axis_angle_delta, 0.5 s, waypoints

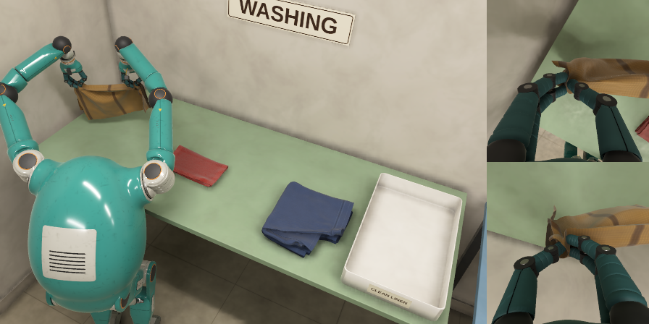R 662 6 258, 30 4 -95, -14 99 0, 0, tips 0 -11 145, 12 5 146, -12 8 146. L 631 252 255, 30 4 -95, 13 -99 0, 0, tips 0 7 146, 12 -8 147, -12 -8 146. Base. Camera -1011 -591 1297, 75 4 -66, 8 -100 3

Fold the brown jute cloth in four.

right position: -0.1 0.0 0.0; thumb: 0.0 1.7 -0.9; index: 0.0 -1.3 -0.7; middle: 0.0 -1.4 -0.6
left position: 0.0 -0.1 0.0; thumb: 0.0 -2.0 -1.1; index: 0.0 1.5 -0.7; middle: 0.0 1.4 -0.6
base: 0.0 0.0 0.0
